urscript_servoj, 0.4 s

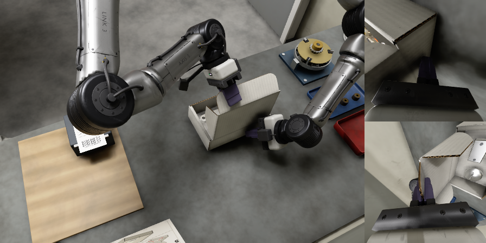R joints 71 25 -115 138 10 -95 26, 354 -47 218, 69 17 -70, -71 0 -70, 3. L joints 61 20 -107 74 119 -63 -52, 392 34 42, -59 -38 -71, 80 -15 -58, 0. Torso joints 469. Base. Camera 715 -378 866, -46 24 -85, 43 90 2
servoj([1.2380, 0.4419, -2.0026, 2.4090, 0.1744, -1.6626, 0.4549]) # right
rq_move(248) # right
servoj([1.0714, 0.3480, -1.8721, 1.2991, 2.0812, -1.0983, -0.9159]) # left
rq_move(255) # left
set_torso([0.469])
set_base([0.000, 0.000, 0.0000])

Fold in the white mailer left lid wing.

servoj([1.1581, 0.3744, -2.1565, 2.3603, -0.2508, -1.8554, 0.4480]) # right
rq_move(255) # right
servoj([1.0702, 0.3482, -1.8719, 1.2999, 2.0828, -1.0984, -0.9149]) # left
rq_move(254) # left
